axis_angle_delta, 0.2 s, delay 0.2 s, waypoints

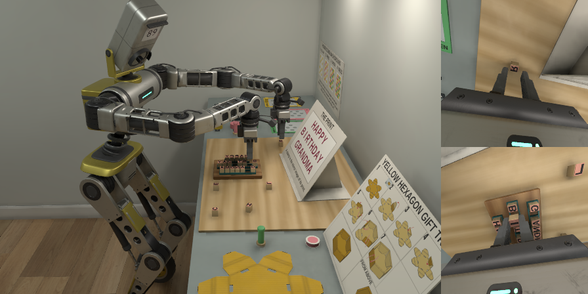R 507 22 79, 0 0 -100, 31 -95 0, 19. L 578 268 64, 0 0 -100, 38 -92 0, 28. Base. Camera 873 -1365 790, -30 85 -43, 95 31 -3

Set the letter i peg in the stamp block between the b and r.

right position: 0.1 0.0 0.1; rotation: -0.08 0.15 -0.99 0.1; gripper: 1.4
left position: 0.2 0.1 -0.3; rotation: 0.80 -0.60 -0.05 0.4
base: 0.0 0.0 0.0
